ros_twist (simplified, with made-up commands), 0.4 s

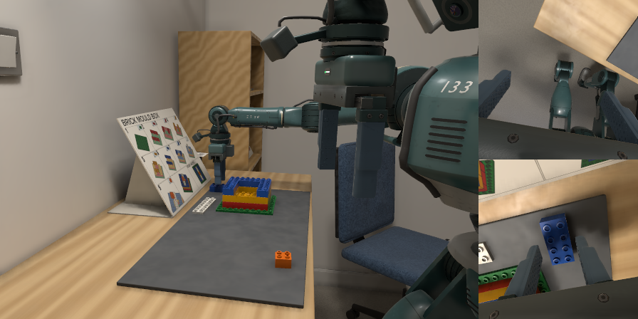R 461 -596 51, -1 0 -100, -28 -96 0, 42. L 350 226 272, 0 0 -100, 0 -100 0, 110. Base. Camera 499 632 368, -8 -98 -20, -100 8 2

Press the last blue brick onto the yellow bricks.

right_twist: {linear: {x: 0.000, y: 0.000, z: -0.015}, angular: {x: 0.00, y: 0.00, z: 0.00}}
right_gripper: {position: 0.042}
left_twist: {linear: {x: 0.000, y: 0.000, z: 0.000}, angular: {x: 0.00, y: 0.00, z: 0.00}}
left_gripper: {position: 0.110}
cmd_vel: {linear: {x: 0.000, y: 0.000}, angular: {z: 0.000}}
